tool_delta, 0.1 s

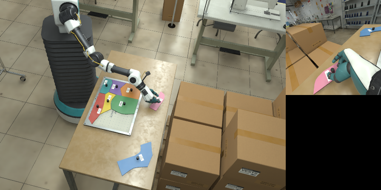R 218 1474 1136, 73 67 16, 22 0 -98, 23, tips 15 21 124, 15 73 125, 6 43 74, -10 40 66, -21 39 59. Base. Camera 1517, 6 78 62, 100 -8 0

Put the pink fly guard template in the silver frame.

R491499507500500500493t500505500i499496500m500500499r500500500l500500500 B500500500
